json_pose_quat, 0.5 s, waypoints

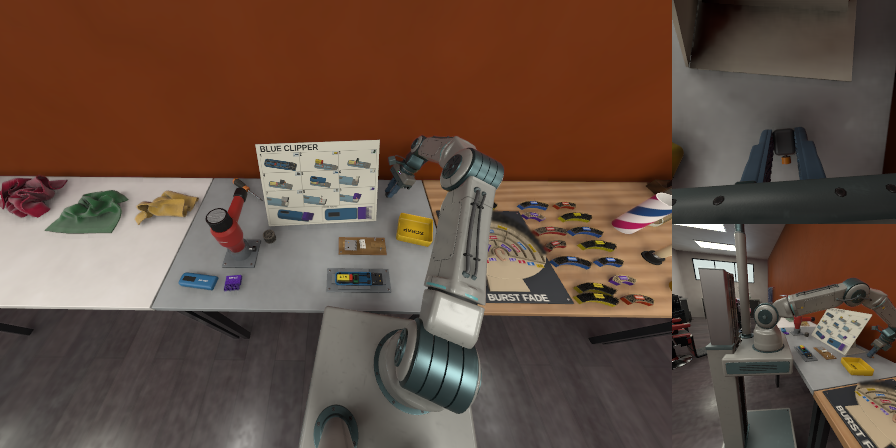R 700 45 35, -15 37 -92, 92 39 0, 21. Base. Camera -3 162 729, 58 9 -81, 16 -99 0
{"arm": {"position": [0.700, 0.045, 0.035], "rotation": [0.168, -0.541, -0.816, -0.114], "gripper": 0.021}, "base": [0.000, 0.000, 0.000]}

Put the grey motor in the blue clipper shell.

{"arm": {"position": [0.564, 0.037, 0.185], "gripper": 0.000}, "base": [0.000, 0.000, 0.001]}
